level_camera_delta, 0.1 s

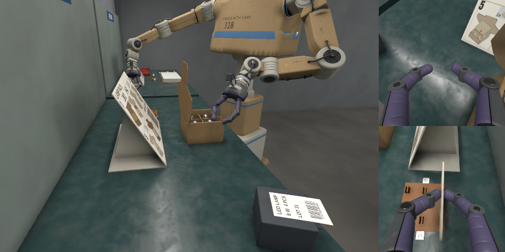R -301 283 1149, 14 71 -69, -98 0 -20, 0, tips 0 -8 146, 0 9 147. L 112 266 705, -52 66 -54, -72 0 69, 30, tips 0 24 146, 0 -23 146. Base. Camera 422, 1 39 92, 100 -2 0

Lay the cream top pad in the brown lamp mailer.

R500500500500500500499t500530480i500457466 L500500500t500500500i500500500 B500500500
